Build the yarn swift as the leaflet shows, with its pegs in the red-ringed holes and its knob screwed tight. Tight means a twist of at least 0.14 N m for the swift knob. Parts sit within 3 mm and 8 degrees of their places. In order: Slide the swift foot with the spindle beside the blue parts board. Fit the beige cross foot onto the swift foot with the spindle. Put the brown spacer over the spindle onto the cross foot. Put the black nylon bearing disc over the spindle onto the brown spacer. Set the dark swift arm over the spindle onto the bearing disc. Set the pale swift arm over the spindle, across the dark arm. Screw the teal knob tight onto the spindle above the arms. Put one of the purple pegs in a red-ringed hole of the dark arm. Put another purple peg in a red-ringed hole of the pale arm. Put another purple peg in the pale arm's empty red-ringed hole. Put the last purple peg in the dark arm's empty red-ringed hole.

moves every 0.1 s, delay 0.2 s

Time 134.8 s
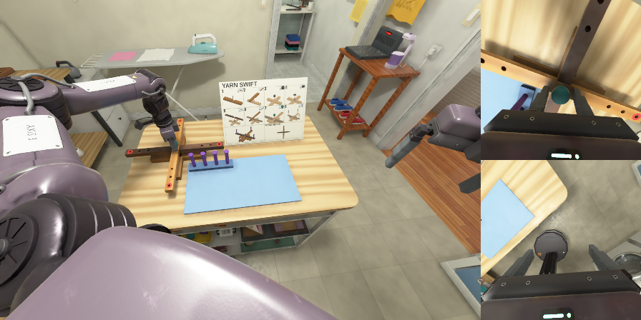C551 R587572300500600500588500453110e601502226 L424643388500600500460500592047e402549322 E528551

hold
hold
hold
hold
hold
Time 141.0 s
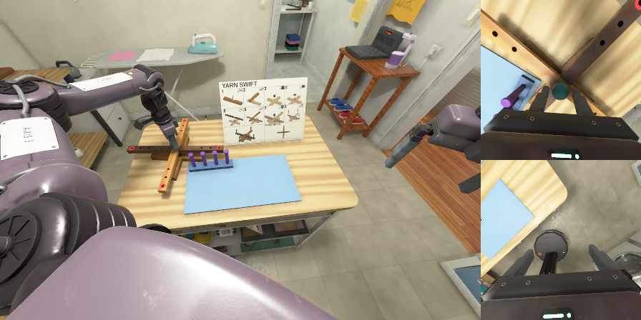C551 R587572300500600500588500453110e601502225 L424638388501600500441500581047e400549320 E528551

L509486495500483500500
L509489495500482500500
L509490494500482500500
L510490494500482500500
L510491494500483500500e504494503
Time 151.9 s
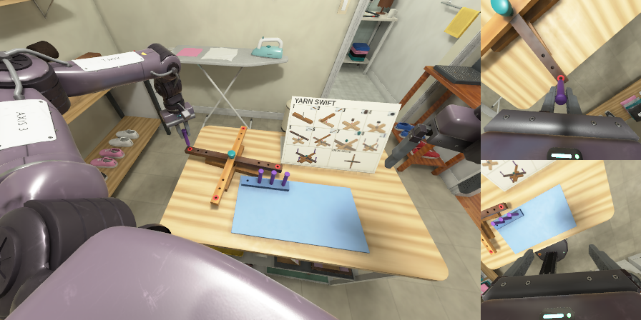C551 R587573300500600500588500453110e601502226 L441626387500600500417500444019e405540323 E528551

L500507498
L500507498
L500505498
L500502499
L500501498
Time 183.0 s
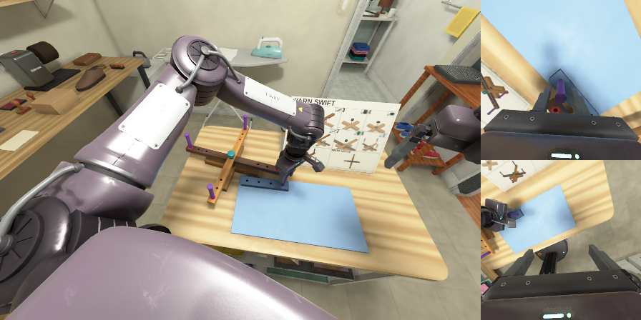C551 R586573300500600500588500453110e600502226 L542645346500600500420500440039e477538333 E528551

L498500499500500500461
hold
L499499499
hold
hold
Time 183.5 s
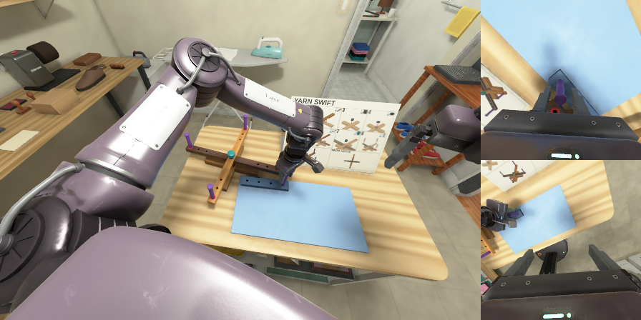C551 R587573300500600500588500453110e600502226 L542645346500600500420500440039e477539333 E528551

hold
hold
hold
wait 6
L499487499
L499473499
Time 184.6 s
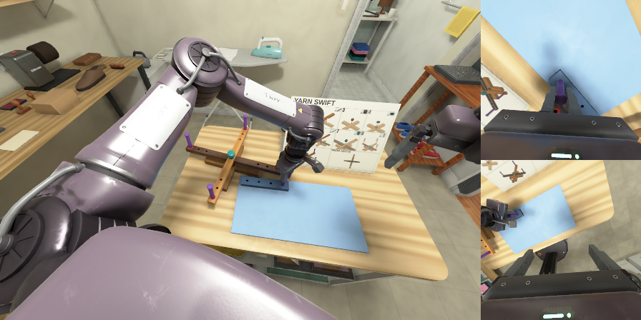C551 R586573300500600500588500453110e600502226 L542645346500600500420500440019e478539333 E528551

L499460500
L498453500
L496450504500501500500e493472492
L493455509500502500500
L487480520500503500500
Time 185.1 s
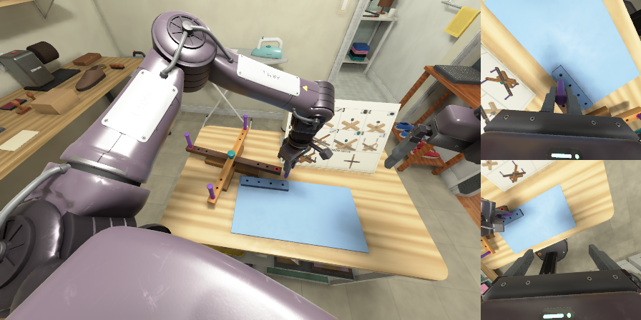C551 R586573300500600500588500453110e600502226 L542627346500600500420500440019e474530332 E528551

L483507529500504500500
L486520524
L491520513500501500500
L496511503
L498502499
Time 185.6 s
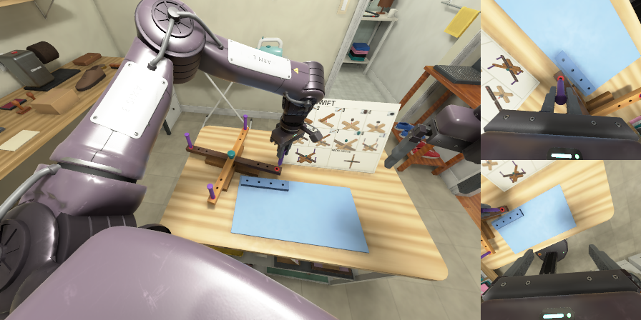C551 R587573300500600500588500453110e600502226 L536624357500600500417500444019e470526331 E528551

L499499498
hold
hold
hold
hold
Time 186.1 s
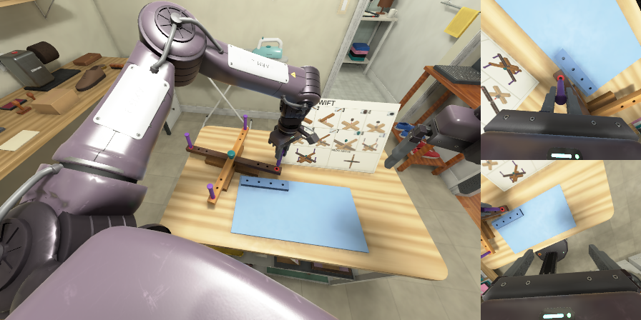C551 R587573300500600500588500453110e600502226 L536626358500600500417500445019e470528332 E528551

L499500499
hold
L499499499
hold
hold
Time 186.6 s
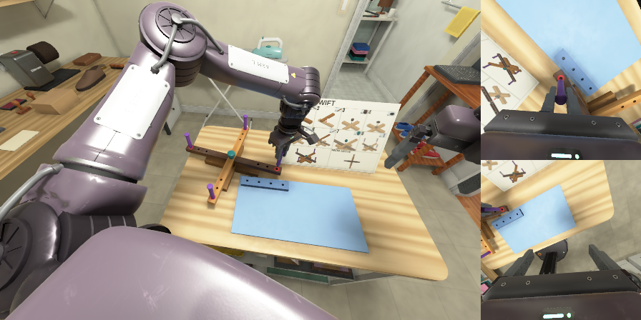C551 R586573300500600500588500453110e600502226 L536626358500600500417500445019e470528332 E528551

L499503499
L499507498
L498508498
L499506499
L499504499
L499503499
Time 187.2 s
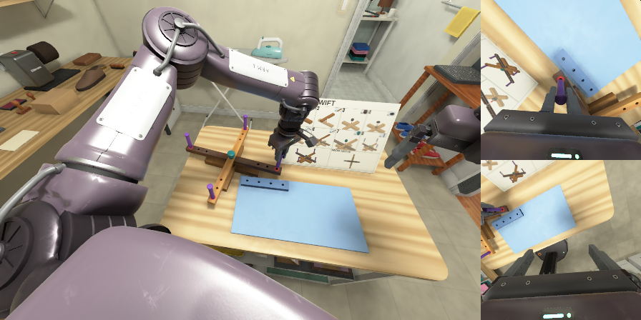C551 R587573300500600500588500453110e600502226 L536629358500600500417500445019e470529333 E528551

L498502499
L498501499
L499501499
L499502499
L499503499
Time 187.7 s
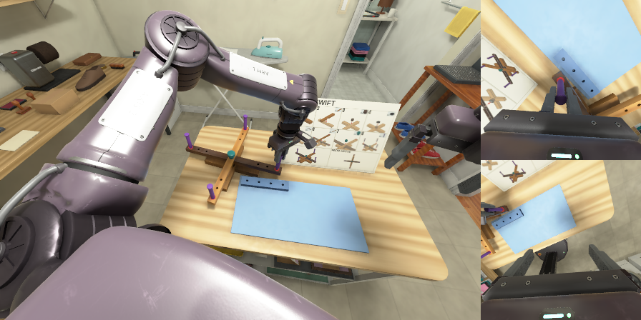C551 R586573300500600500588500453110e600502226 L536631358500600500417500445019e470530333 E528551

L499503500
L499503500
L499503499
L499503499
hold
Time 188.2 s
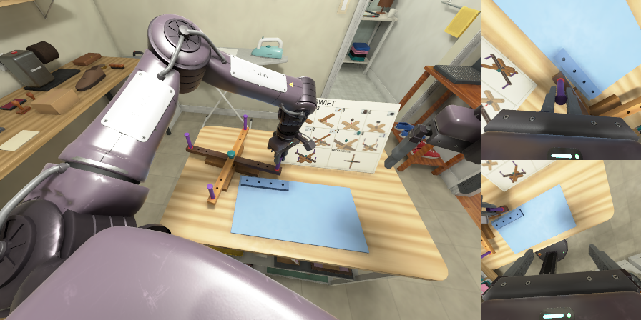C551 R587573300500600500588500453110e600502226 L536633358500600500417500445019e471532333 E528551

hold
L498500499
hold
hold
L499499499
hold
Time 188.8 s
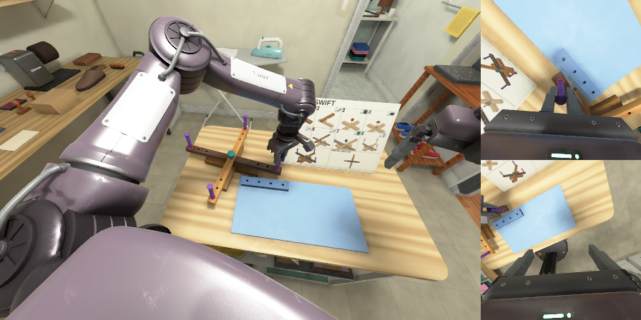C551 R587573300500600500588500453110e600502226 L536633358500600500417500445019e471532333 E528551

hold
L499499498
hold
L499499499
hold
L499499499
L499499499500500500517
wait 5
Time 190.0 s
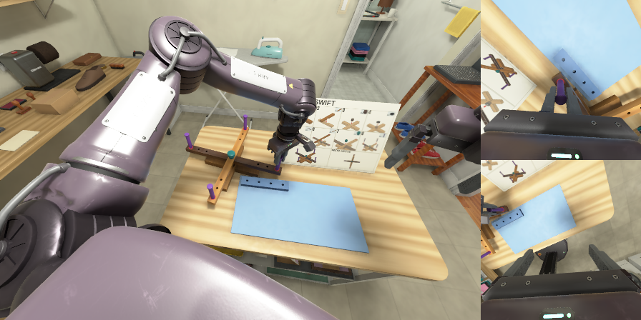C551 R586573300500600500588500453110e600502226 L536633358500600500417500445019e471532333 E528551

hold
hold
hold
L499489499
L498478498
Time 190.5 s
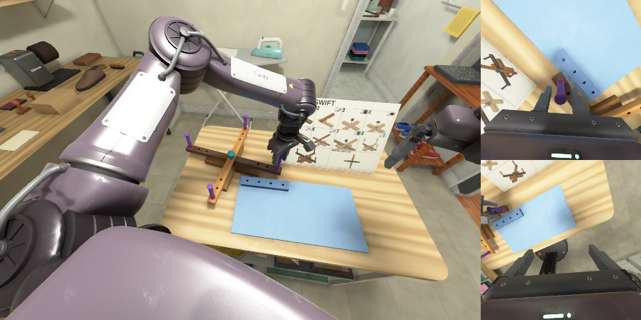C551 R587573300500600500588500453110e600502226 L536633358500600500417500445036e471532333 E528551

L497468493
L495464486
L490469474
L486479462
L486486458
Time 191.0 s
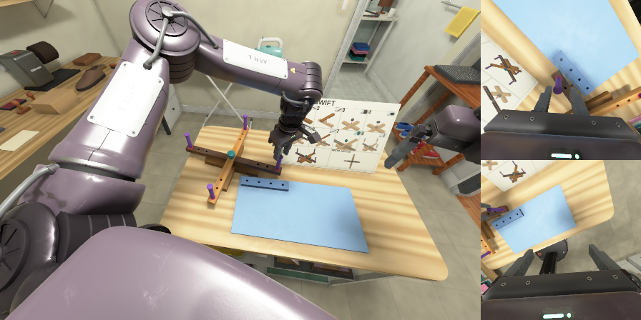C551 R586573300500600500588500453110e600502225 L535621355500600500417500445036e467525332 E528551

L487489460
L488492467
L491494476e495495498
L495497486
hold
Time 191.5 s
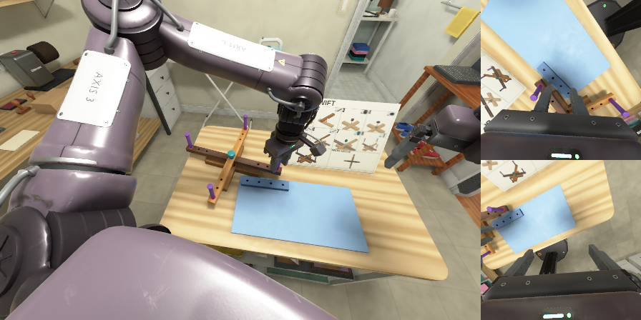C551 R587573300500600500588500453110e600502226 L528613335500600500417500445036e457520332 E528551

hold
hold
hold
hold
hold
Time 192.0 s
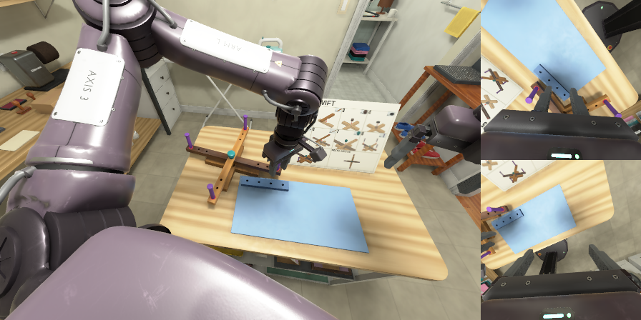C551 R587573300500600500588500453110e600502226 L527612332500600500417500445036e456519331 E528551

hold
hold
hold
hold
hold
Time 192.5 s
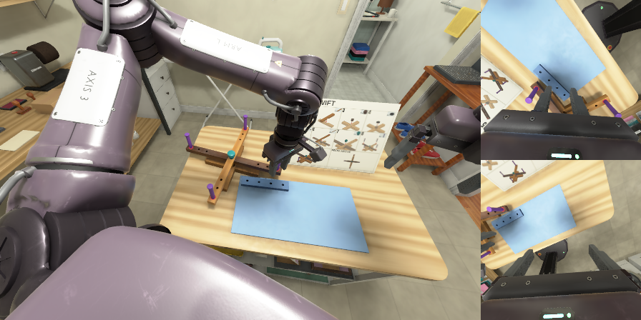C551 R587573300500600500588500453110e600502226 L527612332500600500417500445036e456519331 E528551

hold
hold
hold
hold
hold
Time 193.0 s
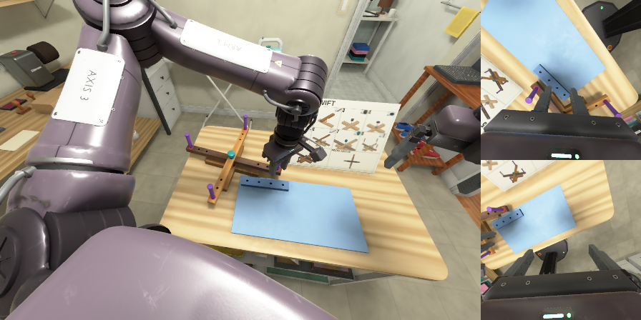C551 R587573300500600500588500453110e600502226 L527612332500600500417500445036e456519331 E528551

done
